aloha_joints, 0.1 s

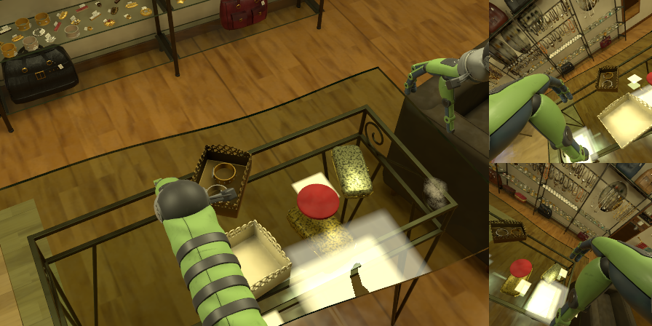R joints -18 14 -8 72 -24 62 9, 656 -275 419, 0 0 -100, 100 0 0, 118, tips 15 -28 141, 23 110 144, 6 110 144. L joints -3 8 2 79 -22 56 2, 637 336 398, 2 -1 -100, -100 2 -2, 99, tips 15 16 143, 23 -97 144, 6 -97 144. Torso joints 442. Camera 48 488 1317, 57 -28 -78, -45 -89 -1
[-0.056, 0.144, 0.028, 1.371, -0.375, 0.985, 0.043, 0.84, 0.015, 0.016, 0.143, 0.023, -0.097, 0.144, 0.006, -0.097, 0.144, -0.320, 0.237, -0.141, 1.250, -0.414, 1.076, 0.164, 1.00, 0.015, -0.028, 0.141, 0.023, 0.110, 0.144, 0.006, 0.110, 0.144, 0.442]

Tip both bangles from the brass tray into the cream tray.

[-0.032, 0.204, 0.043, 1.413, -0.318, 0.825, -0.020, 0.65, 0.015, 0.004, 0.145, 0.023, -0.085, 0.144, 0.006, -0.085, 0.144, -0.320, 0.238, -0.141, 1.250, -0.413, 1.076, 0.163, 1.00, 0.015, -0.028, 0.141, 0.023, 0.110, 0.144, 0.006, 0.110, 0.144, 0.442]
